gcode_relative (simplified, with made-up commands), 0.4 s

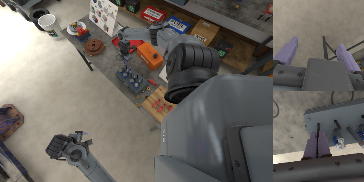R 308 -658 161, 2 3 -100, -77 64 0, 7. L 463 -8 302, 0 0 -100, 0 -100 0, 94. Base. Head -85 68. Camera 165 -57 1021, 3 -37 -93, -100 -9 0

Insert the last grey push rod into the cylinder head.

T1 G91 G1 X-0.1 Y0.4 Z-34.8 A0.0 B0.0 C0.0 S0.0
